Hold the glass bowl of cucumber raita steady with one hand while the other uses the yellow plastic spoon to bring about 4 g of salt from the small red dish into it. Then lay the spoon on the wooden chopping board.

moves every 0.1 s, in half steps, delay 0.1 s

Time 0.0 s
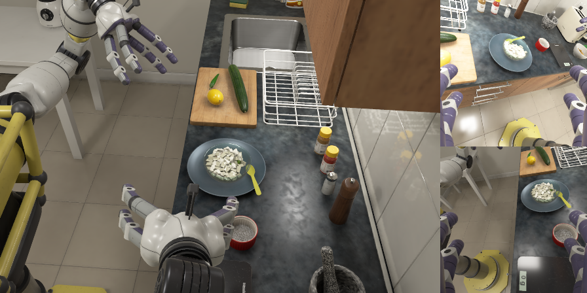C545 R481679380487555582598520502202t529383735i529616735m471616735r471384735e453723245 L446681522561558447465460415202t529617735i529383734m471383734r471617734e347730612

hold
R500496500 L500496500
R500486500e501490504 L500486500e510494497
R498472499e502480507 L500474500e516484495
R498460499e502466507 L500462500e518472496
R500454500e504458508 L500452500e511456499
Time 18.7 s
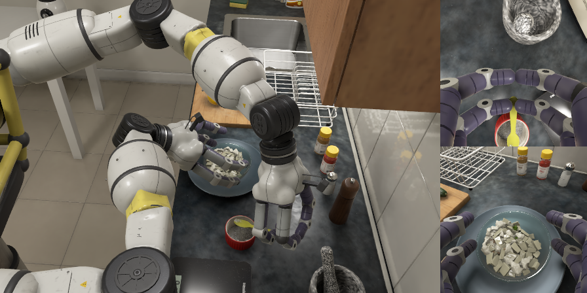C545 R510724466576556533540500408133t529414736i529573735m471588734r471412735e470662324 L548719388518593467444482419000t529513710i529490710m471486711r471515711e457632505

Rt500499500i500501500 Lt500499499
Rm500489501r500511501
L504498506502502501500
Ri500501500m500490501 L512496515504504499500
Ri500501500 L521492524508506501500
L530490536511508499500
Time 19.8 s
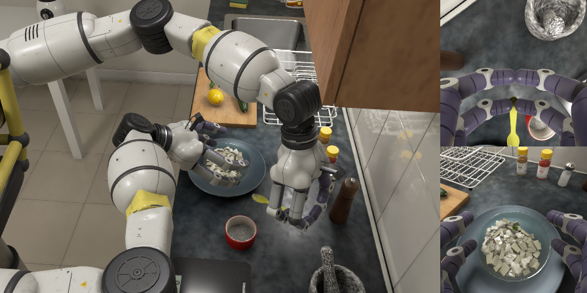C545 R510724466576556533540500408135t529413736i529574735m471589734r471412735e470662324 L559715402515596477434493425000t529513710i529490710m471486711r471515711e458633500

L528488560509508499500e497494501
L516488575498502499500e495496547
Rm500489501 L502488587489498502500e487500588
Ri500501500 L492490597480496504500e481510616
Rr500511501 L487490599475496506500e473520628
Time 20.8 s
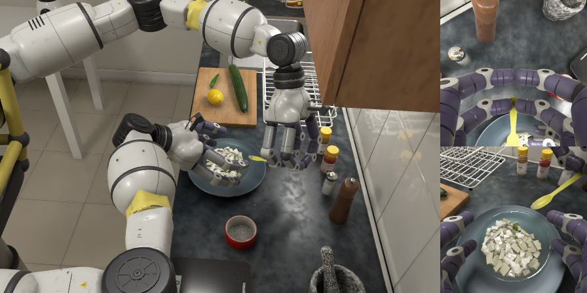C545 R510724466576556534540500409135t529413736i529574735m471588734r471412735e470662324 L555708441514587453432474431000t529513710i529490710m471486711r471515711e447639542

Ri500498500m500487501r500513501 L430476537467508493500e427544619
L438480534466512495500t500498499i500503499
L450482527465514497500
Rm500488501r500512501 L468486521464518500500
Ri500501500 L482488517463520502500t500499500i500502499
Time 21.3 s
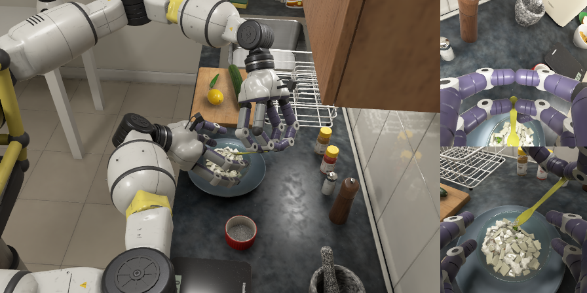C545 R510724466576556534540500409133t529414736i529572736m471588734r471412735e470663324 L540702448515570430425462446000t529513710i529491710m471486711r471515711e430650571

Rt500499500r500511501 L488488515461522502500
Rm500489501 L490490516462522500500
Ri500501500 L490492518464520500500
L490494516466518501500t500499499
L497496509472514501500
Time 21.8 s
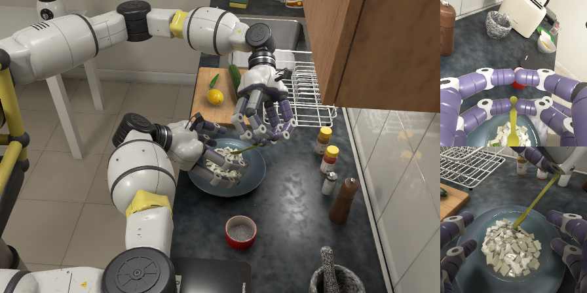C545 R510724467576556533540500409134t529414736i529573736m471589734r471412735e470663324 L536697453501545411417450473000t529513710i529491710m471486711r471515711e428668575

L502496505481510500500
Rm500488501r500512501 L519492494494504500500e520504477
L540488482504498501500e530478468
Rt500501500 L562482468510492501500e543462455
Ri500499500 L576482458515490501500
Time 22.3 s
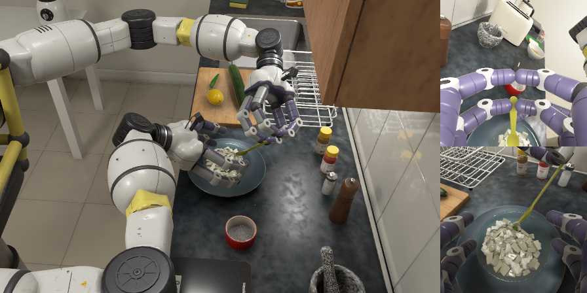C545 R510724467576556533540500408134t529413736i529573736m471588734r471412735e470662324 L541695452497537407416448482000t529513710i529491710m471486711r471515711e432674570

L575484443516492501500
L563490427518496504500
L548502409517498506500
Ri500501500 L538508397516502508500
Rt500499500m500489501r500511501 L524512392514502507500e549468401
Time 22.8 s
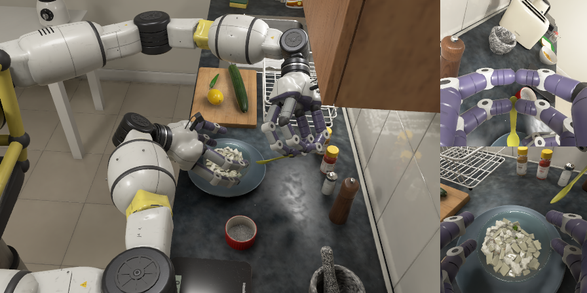C545 R510724467576556533540500408133t529414736i529573736m471588734r471412734e470663324 L557693434497548413419447474000t529513710i529491710m471486711r471515711e447665549

L514514391513502505500e536472413
L494514401510500497500e514482460
Rt500501500m500488501r500512501 L472514408507496492500e501490503
Rt500501500i500499500 L455512415506494489500
L446508416503494486500
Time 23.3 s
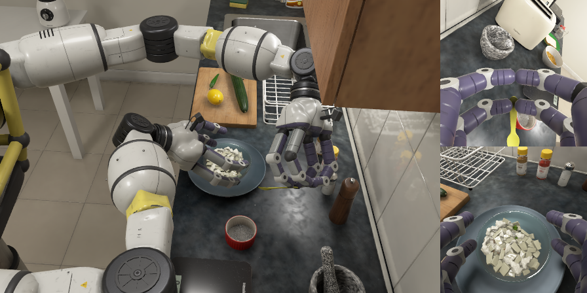C545 R510724466576556533540500408134t529414736i529573736m471588734r471412735e470663324 L556697408495556417419449471000t529513710i529491710m471486711r471515711e455660530

L442514417501494485500
L441514419498494487500
Ri500501500 L446516431496496488500
Rt500499500m500489501 L454520448494500487500i500501499e490510522
Rr500511501 L469532474487502489500
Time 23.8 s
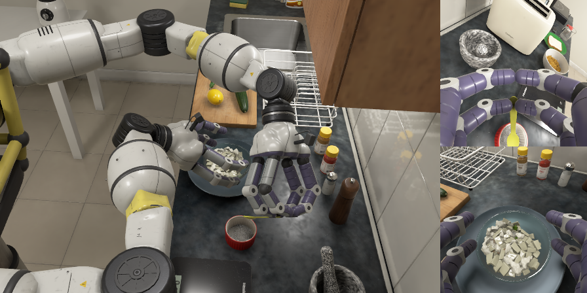C545 R510724466576556533540500408133t529414736i529573736m471588734r471412735e470662324 L542701388505557418415460466000t529513710i529491710m471486711r471515711e452658538

L480540497482504490500
Rm500488501r500512501 L488540515482506492500
Rt500501500i500499500 L492540518483506494500i500502499
L497534516490500499500
L502526513497494503500
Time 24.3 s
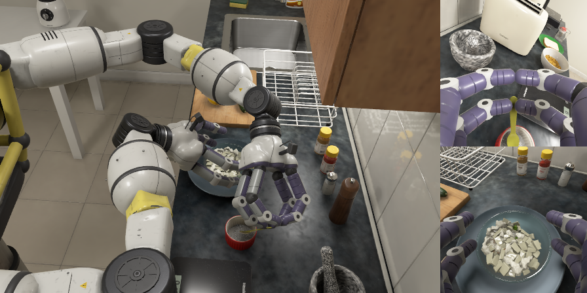C545 R510724466576556534540500409134t529414736i529573736m471588734r471412735e470663324 L538710388507546411411463474000t529513710i529491710m471486711r471515711e449672545

L506518515506490508500
L511520518512486515500
Ri500501500 L516518522514484515500
Rt500499500m500489501 L513518524514486513500
Rr500511501 L509510522511488510500
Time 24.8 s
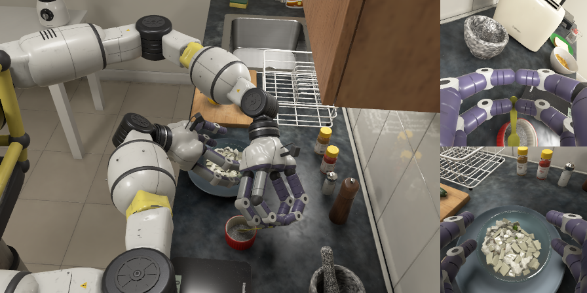C545 R510724466576556533540500408133t529414736i529573736m471588734r471412735e470663324 L541715393512552416418457462000t529513710i529491710m471486711r471515711e448669548

L504502520508492503500
Ri500500499m500488501r500512501 L502496511508494496500e496464507
Rt500501500i500499500 L502494501510496495500e502452494
L505496485520494498500
Ri500501500 L510508478530488504500
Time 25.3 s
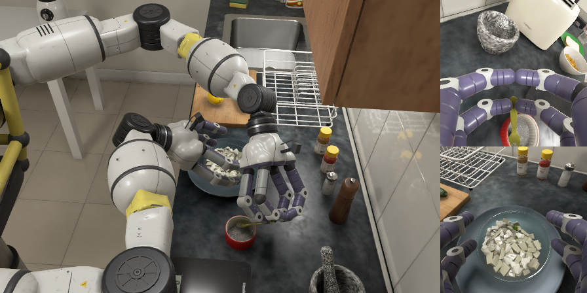C545 R510724467576556533540500408134t529414736i529573735m471588734r471412734e470662324 L542716396517559421422459453000t529513710i529491710m471486711r471515711e447660549

Rt500499500i500501500m500489501r500511501 L515510474535486508500
Rt500499500 L515514474538488511500
L514518477540488514500t500498499i500503499
L516520478540488514500
L513518479536488512500
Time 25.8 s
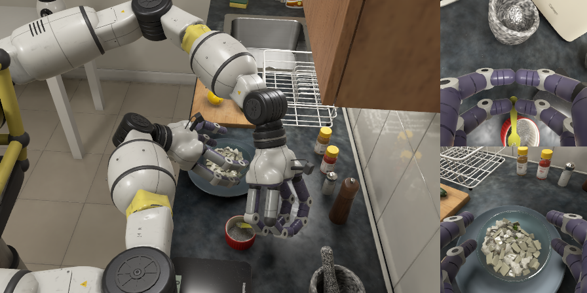C545 R510724467576556533540500408134t529414736i529573735m471588734r471412734e470662324 L546721391517581444431469435000t529513710i529491710m471486711r471515711e453639529

L511512480535488510500i500502499
L505496485528488505500
L501480490520488503500t500499500
Rm500489501 L499474496511490498500
Rr500512501 L498478499507494498500
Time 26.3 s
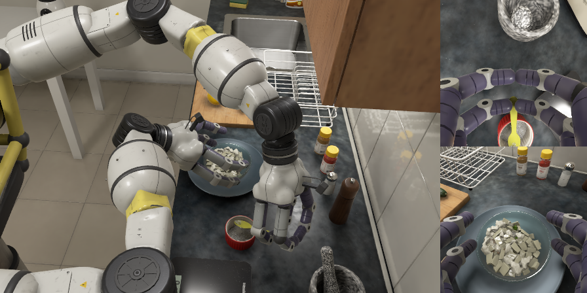C545 R510724466576556533540500408134t529414736i529573735m471588734r471412735e470662324 L548721388516592465440480422000t529513710i529491710m471486711r471515711e456628505

L497488497503496499500t500499499
Rm500488501 L499494497
Rt500501500i500499500
hold
hold
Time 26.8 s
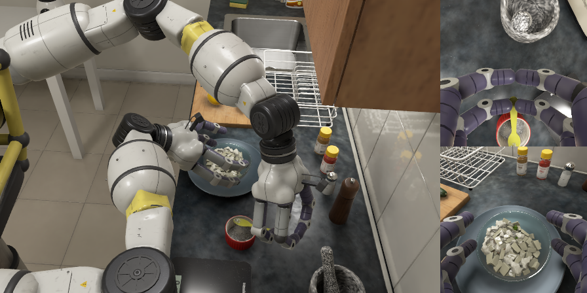C545 R510724466576556533540500408134t529414736i529573735m471588734r471412735e470662324 L548719388518593467442483420000t529513710i529491710m471486711r471515711e455624503

hold
Ri500501500 L506498508502502501500
Rt500499500m500489501r500511501 L515494518506504500500i500501499e499496489
L526492530509508499500e501496485
L531490538511510499500
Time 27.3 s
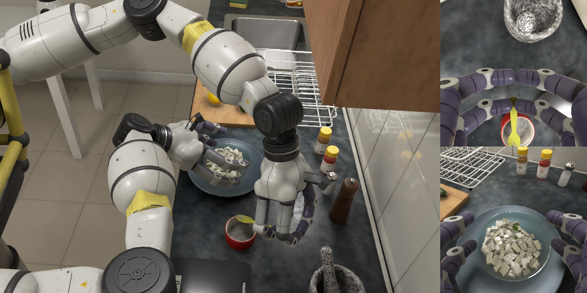C545 R510724466576556533540500408134t529414736i529573735m471588734r471412735e470662324 L550718391517593469440485421000t529513710i529491710m471486711r471515711e455624502

L537488546513510498500
Rt500501500i500499500m500488501r500512501 L539488552515510499500i500502499
L537488551516512497500
L537490551516510497500
L531488557511508498500
